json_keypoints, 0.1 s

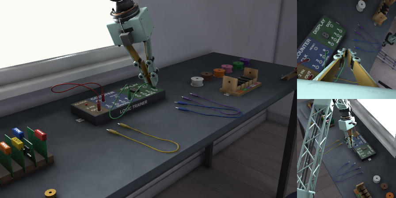R 566 -572 122, -37 7 -93, -38 90 22, 9. Camera 1311 154 466, -66 -65 -37, -70 71 -1
{"arm": {"points": [611.0, -579.7, 233.6, 571.8, -584.9, 119.3, 560.7, -558.8, 125.6]}}

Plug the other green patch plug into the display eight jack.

{"arm": {"points": [585.6, -610.1, 249.2, 566.9, -600.7, 130.6, 556.6, -584.2, 135.2]}}
